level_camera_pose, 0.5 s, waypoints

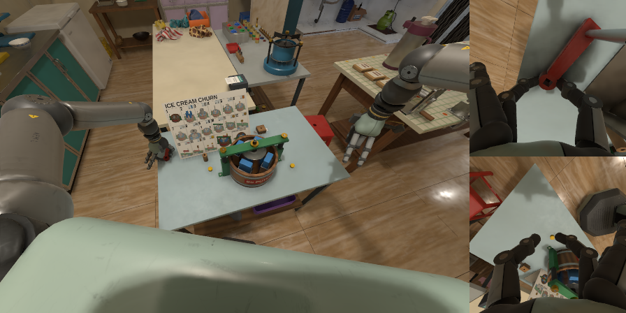R 455 486 391, 1 100 0, -33 0 -94, 23, tips 0 -21 145, 23 102 129, 0 20 147, -23 101 131. L -380 717 479, -3 100 -3, 81 4 58, 24, tips 0 22 144, 23 -97 134, 0 -20 146, -23 -98 133. Base. Camera 735, 0 83 56, 100 0 0
R614622348501600500467500406023t500500500i500500500m500500500r500500500 L405679370497600497581504558024t500500500i500500500m500500500r500500500 B500500500

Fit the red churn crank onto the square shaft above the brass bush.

R614622348501600500466501406024r500502498 L403669368497600497583504555009t500478491i500507505m500534483r500510507
